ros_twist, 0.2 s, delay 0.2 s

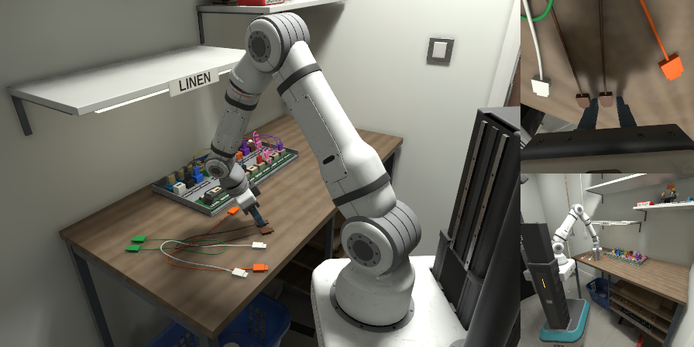R 289 -350 24, -41 -13 -90, 33 -94 -1, 31. Base. Camera 268 553 651, 1 -88 -47, -100 1 -4

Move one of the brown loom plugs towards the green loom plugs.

twist: {linear: {x: -0.001, y: 0.000, z: -0.003}, angular: {x: 0.00, y: 0.00, z: 0.00}}
gripper: {position: 0.000}
cmd_vel: {linear: {x: 0.000, y: 0.000}, angular: {z: 0.00}}
